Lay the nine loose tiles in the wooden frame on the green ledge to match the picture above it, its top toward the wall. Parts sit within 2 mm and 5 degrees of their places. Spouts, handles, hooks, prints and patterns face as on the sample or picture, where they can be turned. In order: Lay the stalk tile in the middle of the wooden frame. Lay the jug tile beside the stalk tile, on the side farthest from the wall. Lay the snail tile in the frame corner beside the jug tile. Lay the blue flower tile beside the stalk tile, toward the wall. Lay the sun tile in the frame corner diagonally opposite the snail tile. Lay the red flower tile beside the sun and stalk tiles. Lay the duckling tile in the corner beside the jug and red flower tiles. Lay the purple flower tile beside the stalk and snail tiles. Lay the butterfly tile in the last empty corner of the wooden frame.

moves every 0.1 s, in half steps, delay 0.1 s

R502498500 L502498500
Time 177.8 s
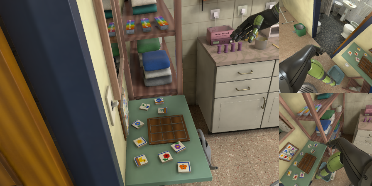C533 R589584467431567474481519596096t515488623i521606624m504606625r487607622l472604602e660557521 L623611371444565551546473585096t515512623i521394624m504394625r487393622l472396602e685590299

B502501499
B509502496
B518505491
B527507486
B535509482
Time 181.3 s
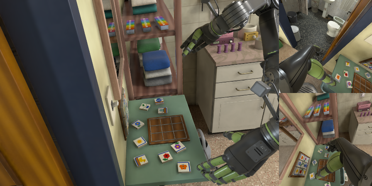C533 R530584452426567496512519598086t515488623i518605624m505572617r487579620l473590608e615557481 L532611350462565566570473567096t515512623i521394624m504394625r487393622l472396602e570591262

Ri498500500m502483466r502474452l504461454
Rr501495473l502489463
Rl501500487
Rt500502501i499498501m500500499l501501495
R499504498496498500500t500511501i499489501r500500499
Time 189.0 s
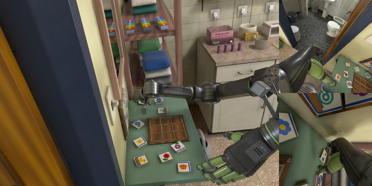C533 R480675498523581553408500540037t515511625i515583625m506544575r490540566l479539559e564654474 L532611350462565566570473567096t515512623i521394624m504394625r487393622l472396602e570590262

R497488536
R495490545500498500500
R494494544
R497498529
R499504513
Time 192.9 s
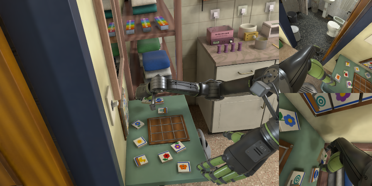C533 R486669493515581556404499527028t514516625i515574625m506544565r490541557l479541552e570654479 L532611350462565566570473567096t515512623i521394624m504394625r487393622l472396602e570591262

R552498401500480500500
R550498401500480500500r500501499
R551500399499480498500
R550500401499482498500
R547504409500484500500
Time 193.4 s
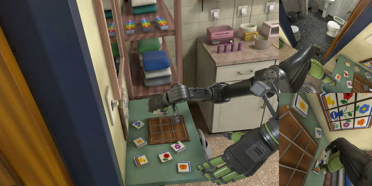C533 R500668467504581558400499508028t514516625i515574625m506545563r490542556l478541551e577659479 L532611350462566566570473567096t515512623i521394624m504394625r487393622l472396602e570590262

R541508420500484500500
R530516442499488498500
R520522464499494498500
R509520481
R504514494498498501500
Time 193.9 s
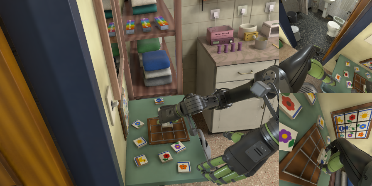C533 R508673450498581559400499498028t514516625i515574625m506545563r490542556l478541551e578664475 L532611350462565566570473567096t515512623i521394624m504394625r487393622l472396602e570590262

R502508499
hold
hold
R499502498
R497508497500502500500
R497512499
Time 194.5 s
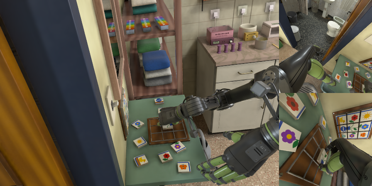C533 R507675450497581558400499497028t514516625i515574625m506545563r490542556l478541551e579665474 L532611350462565566570473567096t515512623i521394624m504394625r487393622l472396602e570590262

R499510498
R502508499
R502506499
hold
hold
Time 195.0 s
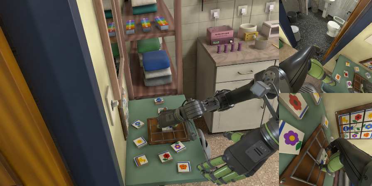C533 R507678450498581558400499498028t514516625i515574625m506545563r490542556l478541551e580666474 L532611350462565566570473567096t515512623i521394624m504394625r487393622l472396602e570590262

hold
Rt501506499i501495499
Rt501500500i500499500
Rt500498500i500502500
Rt500496500i500504500
Rt500493500i500508500m500499503r500499502l500499502
Ri500508500m500500506r500497503l500499504
Rt501498500i500505500m500498507r500499506l500499503
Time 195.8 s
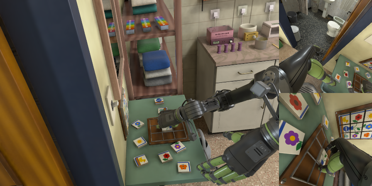C533 R507678450498581558400499498037t514511624i515580625m506544565r490541557l478541552e580666474 L532611350462565566570473567096t515512623i521394624m504394625r487393622l472396602e570590262

Rt501501500i500501500m500500506r500499504l501499505
R502494499m500500505r500500503
R502486499r500500502l501499504
R503474501t500501500m500500502r500500502l500500502
R503464501m500500501r500500502
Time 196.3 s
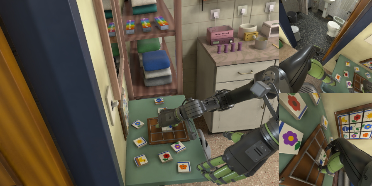C533 R507677450498582558400499498038t515510624i515583625m506544573r490540563l479539558e580666474 L532611350462565566570473567096t515512623i521394624m504394625r487393622l472396602e570590262

R500462511m500500501r500500502l500500501
R501468528502498499500r500500502
R498476548
R496488569504498498500
R496496584504498500500
